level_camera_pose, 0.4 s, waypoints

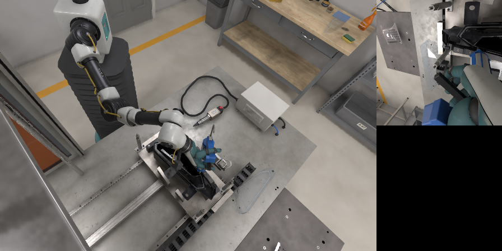R 195 734 286, 100 8 2, -8 98 -19, 68, tips -2 15 124, 25 108 123, 4 88 119, -14 72 123, -26 84 110. Base. Camera 1182, 10 86 50, 99 -11 0
R549684322600508502492598481068t500500500i500500500m500500500r500500500l500500500 B500500500

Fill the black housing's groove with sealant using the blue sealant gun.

R549683325599512504489598481053t500513499i500499500m500501500r501487497l503492501
